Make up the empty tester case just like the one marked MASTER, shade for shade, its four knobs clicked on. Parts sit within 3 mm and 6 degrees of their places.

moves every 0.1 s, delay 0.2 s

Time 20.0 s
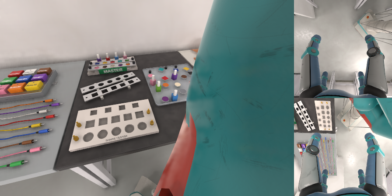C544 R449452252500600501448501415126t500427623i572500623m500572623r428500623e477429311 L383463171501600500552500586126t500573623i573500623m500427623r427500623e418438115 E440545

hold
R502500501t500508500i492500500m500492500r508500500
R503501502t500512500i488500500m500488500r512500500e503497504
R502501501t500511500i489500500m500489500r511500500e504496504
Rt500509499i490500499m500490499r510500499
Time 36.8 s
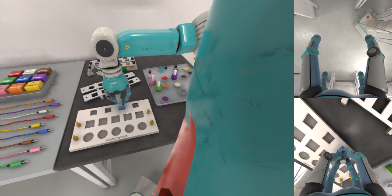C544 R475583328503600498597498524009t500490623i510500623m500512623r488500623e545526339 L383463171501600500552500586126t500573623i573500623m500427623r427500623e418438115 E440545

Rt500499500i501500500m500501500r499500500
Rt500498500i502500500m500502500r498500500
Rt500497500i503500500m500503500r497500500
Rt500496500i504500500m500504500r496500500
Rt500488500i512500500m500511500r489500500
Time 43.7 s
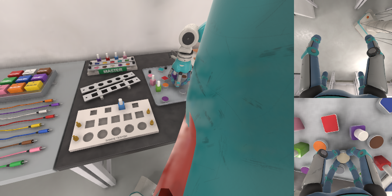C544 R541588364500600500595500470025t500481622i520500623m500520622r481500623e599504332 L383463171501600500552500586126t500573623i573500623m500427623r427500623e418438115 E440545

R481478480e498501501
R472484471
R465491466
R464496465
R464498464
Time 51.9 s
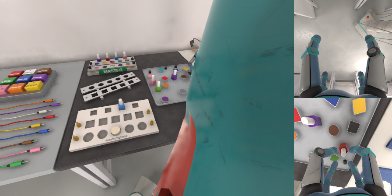C544 R567577372500600501595500470042t500472624i528500623m500528623r472500623e591459348 L383463171501600500552500586126t500573623i573500623m500427623r427500623e418438115 E440545

R501509502t500506500i495500500m500495500r504500500
R501512501t500505500i495500500m500495500r504500500
R501510500t500503500i495500500m500495500r504500500
R500505500t500503499i496500499m500496499r504500499
Rt500506498i491500497m500491497r509500497
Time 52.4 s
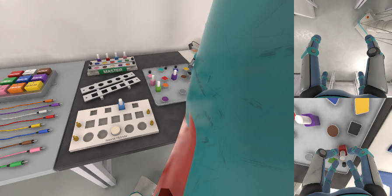C544 R567582372500600499596500473031t500479623i523500623m500523623r477500623e593465347 L383463171501600500552500586126t500573623i573500623m500427623r427500623e418438115 E440545

Rt500501500i498500500m500498500r501500500
R501499500t500503499i494500498m500494498r505500498
Rt500497502i503500502m500503502r497500502
Rt500502501i499500501m500499501r501500501
Rt500503501i498500502m500498502r501500502
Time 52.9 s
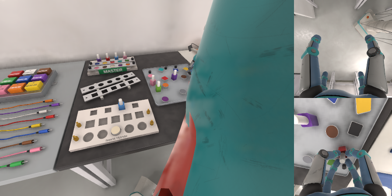C544 R567583372500600500596500473019t500484622i516500622m500516622r483500621e594467347 L383463171501600500552500586126t500573623i573500623m500427623r427500623e418438115 E440545

Rt500505500r504500501
Rt500505500i495500500m500495500r505500500
Rt500505500i494500500m500494500r506500500
Rt500505500i494500500m500494500r506500500
Rt500500499i494500499m500499499r501500499
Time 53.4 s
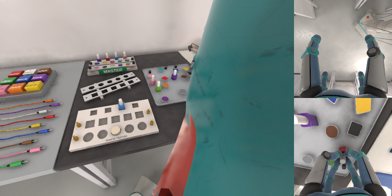C544 R567583372500600500596500473012t500488623i513500624m500513624r486500623e594467347 L383463171501600500552500586126t500573623i573500623m500427623r427500623e418438115 E440545

Rt500504497i495500497m500493496r505500497
Rt500508496i490500494m500488493r511500494
Rt500512494i485500491m500483491r516500491
R500498500i485500491r516500491
R500495499m500484491
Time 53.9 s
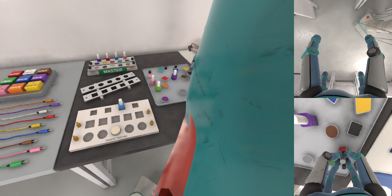C544 R567583372500600500596500473009t500489623i510500623m500512624r487500623e594467347 L383463171501600500552500586126t500573623i573500623m500427623r427500623e418438115 E440545

R499492499r515500492
R497488498
R492484495500501500500
R482483491500503500500
R473484486500504500500
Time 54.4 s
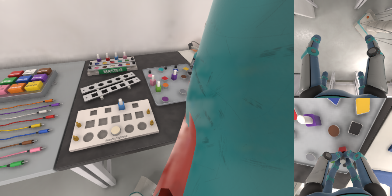C544 R567580372500600500596500473009t500489623i510500623m500512623r488500623e592463348 L383463171501600500552500586126t500573623i573500623m500427623r427500623e418438115 E440545

R463486482500505500500
R457487479500506500500
R455488478500507500500
R454490477500507500500
R454491477500507500500
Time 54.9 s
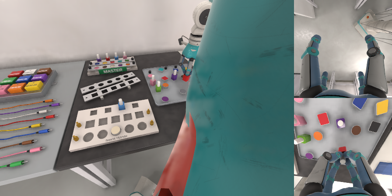C544 R547572363500600500593500464009t500489623i510500623m500512623r488500623e589460350 L383463171501600500552500586126t500573623i573500623m500427623r427500623e418438115 E440545

R454491478500507500500
R453492478500507500500
R453493477500506500500
R454493477500506501500
R454493477500507501500
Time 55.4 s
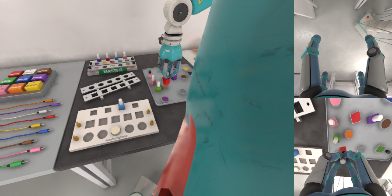C544 R521568352500600500588500452009t500489623i510500623m500512623r488500623e586478351 L383463171501600500552500586126t500573623i573500623m500427623r427500623e418438115 E440545

R454494478500507500500
R453494478500507500500
R453495478500507500500
R453496477500507500500
R453498477500507500500
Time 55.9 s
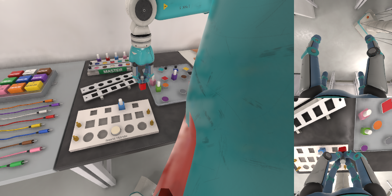C544 R494565340500600500581500441009t500489623i510500623m500512623r488500623e568501353 L383463171501600500552500586126t500573623i573500623m500427623r427500623e418438115 E440545

R453500478500506500500
R454506478500506501500
R458512479500506501500
R471520486500504500500
R485524493500502500500
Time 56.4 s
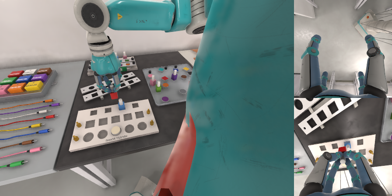C544 R468567328500600500573500432009t500489623i510500623m500512623r488500623e540514349 L383463171501600500552500586126t500573623i573500623m500427623r427500623e419438115 E440545

R495520497500501501500
R500511499
R501504499
R501501500
hold
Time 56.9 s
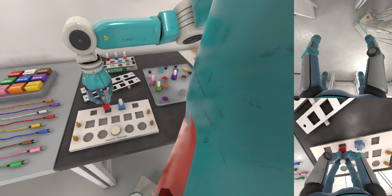C544 R462577325500600500571500429009t500489623i510500623m500512623r488500623e532519344 L383463171501600500552500586126t500573623i573500623m500427623r427500623e418438115 E440545

hold
hold
R500501501499497499500
R499505503498494499500m499484491
R499510502498495500500m499484491
R500513500m499484491
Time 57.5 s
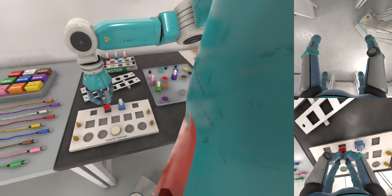C544 R462578325500600500572499431009t500489623i510500623m500512623r488500623e532519344 L383463171501600500552500586126t500573623i573500623m500427623r427500623e418438115 E440545

R501510499m499484491
R501504500m499484491
Rm499484491
Rm498484491
R500499500m498484491
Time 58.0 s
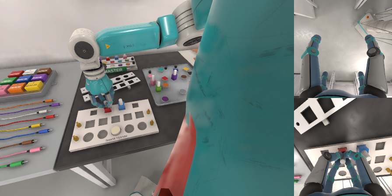C544 R462583326501600498575498434009t500489623i510500623m500512623r488500623e532521343 L383463171501600500552500586126t500573623i573500623m500427623r427500623e418438115 E440545

Rm498484491
Rt500508496i489500494m499488494r511500495
Rt500503498i496500498m500496498r504500498
Rt500499500i501500500m500501500r499500500
Rt500498500i502500500m500502500r498500500
R501499500t500497500i503500500m500503500r497500500
Rt500496500i504500500m500504500r496500500
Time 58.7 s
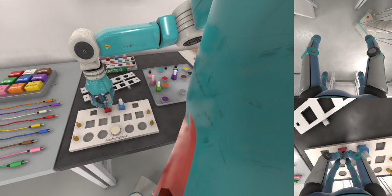C544 R462583326501600498575498434012t500488623i512500624m500513624r486500623e532521343 L383463171501600500552500586126t500573623i573500623m500427623r427500623e418438115 E440545

Rt500488500i512500500m500511500r488500500
Rt500487500i514500500m500513500r486500500
Rr490500500
hold
Rr499500500
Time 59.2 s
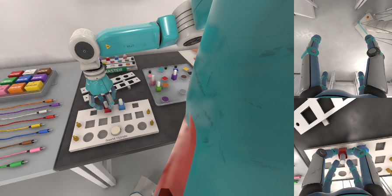C544 R462583326501600498575498434035t500475623i523500623m500524624r475500623e532521343 L383463171501600500552500586126t500573623i573500623m500427623r427500623e419438115 E440545

Rt500499500
hold
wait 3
R500497500
R500495500
R501492500
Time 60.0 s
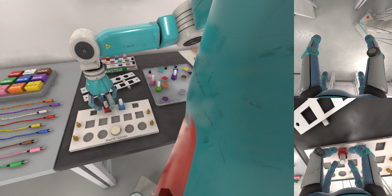C544 R462583326501600498575498434042t500472623i527500623m500528624r472500623e532521343 L383463171501600500552500586126t500573623i573500623m500427623r427500623e419438115 E440545

R502487500
R503482501
R510477505500499500500
R519475511501498500500
R530480518500498500500
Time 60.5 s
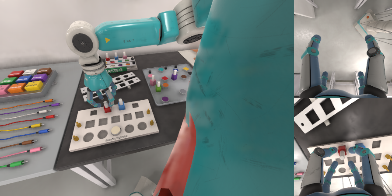C544 R462578326500600498575498434042t500472623i527500623m500528624r472500623e532519345 L383463171501600500552500586126t500573623i573500623m500427623r427500623e419438115 E440545

R538486523500497500500
R543491526500497500500
R543494526500497500500
R543497526500497499500
R543498527501497499500
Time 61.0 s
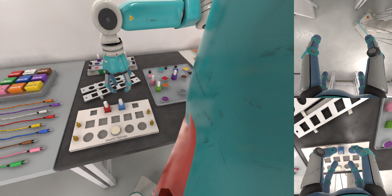C544 R479569336500600499578499437042t500472623i527500623m500528624r472500623e550510352 L383463171501600500552500586126t500573623i573500623m500427623r427500623e418438115 E440545

R543499527501497500500
R543500526500497500500
R543500526500497500500
R542500527500498500500
R542501527500498500500
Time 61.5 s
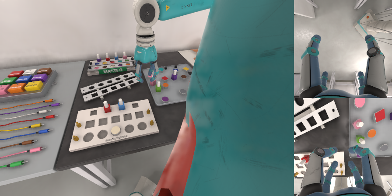C544 R503569350501600499581499442042t500472623i527500623m500528624r472500623e572495354 L383463171501600500552500586126t500573623i573500623m500427623r427500623e418438115 E440545

R542502527500497500500
R542503526500497500500
R543504527500497500500
R542505527501497500500
R542506526501498501500
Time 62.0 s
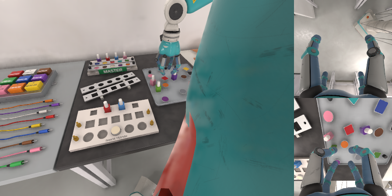C544 R527570365501600499584499446042t500472623i527500623m500528624r472500623e586477352 L383463171501600500552500586126t500573623i573500623m500427623r427500623e418438115 E440545

R541510526500498501500e509492494
R538514525500497500500e509506494
R528520518
R516522511
R507518504
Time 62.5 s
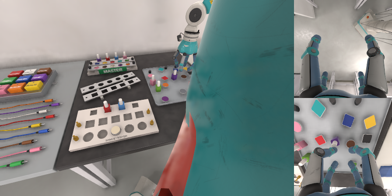C544 R548574378500600500586500449042t500472623i527500623m500528624r472500623e591470349 L383463171501600500552500586126t500573623i573500623m500427623r427500623e418438115 E440545

R502510501
R500504500
hold
hold
hold
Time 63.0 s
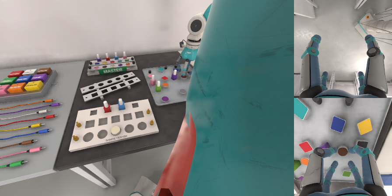C544 R554583382500600500587500451042t500472623i527500623m500528624r472500623e592478348 L383463171501600500552500586126t500573623i573500623m500427623r427500623e418438115 E440545

hold
R501502500
R501505499
R500509499
R500510500
